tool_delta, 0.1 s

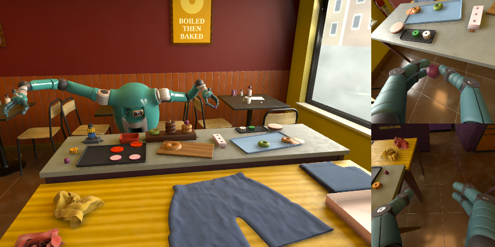R -1049 434 1448, 13 56 -82, -99 0 -16, 79, tips 0 -48 146, 12 47 147, -12 48 147. L 228 508 1885, 50 65 -57, -85 25 -47, 19, tips 0 20 146, 12 -15 146, -12 -19 147. Base. Camera 1514, 0 33 94, 100 0 0

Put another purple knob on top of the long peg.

R500500500500500500501t500500500i500500500m500501500 L524549500486505512485t500497499i500500500m500504499 B500500500
